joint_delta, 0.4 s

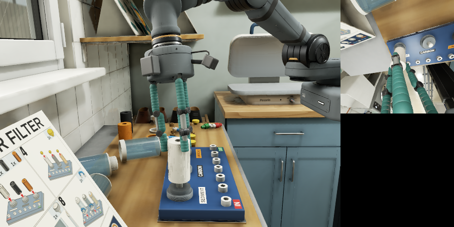R joints -26 -7 50 58 -9 84 -22, 571 388 1002, -10 22 -97, 42 -88 -24, 46. Torso joints 793. Base. Camera 545 945 1207, 7 -97 -24, -100 -7 -3

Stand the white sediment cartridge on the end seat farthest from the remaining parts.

R501499505513510477504490
